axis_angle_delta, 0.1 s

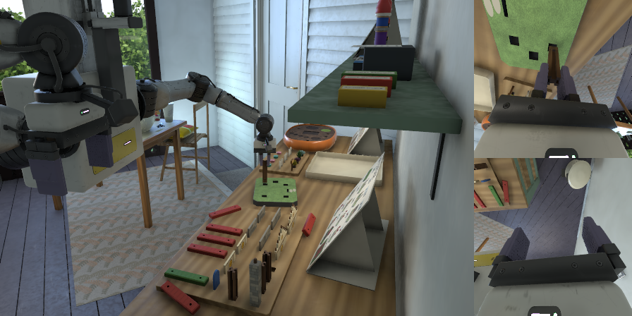R 312 -413 501, 0 0 -100, 0 -100 0, 94. L 364 663 128, 0 0 -100, -99 -17 0, 19. Base. Camera 664 -821 690, -26 91 -34, 96 27 -2

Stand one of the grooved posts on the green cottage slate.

left position: 0.1 0.0 -0.3; rotation: 0.00 0.00 -1.00 0.5; gripper: 0.0
base: 0.0 0.0 0.0
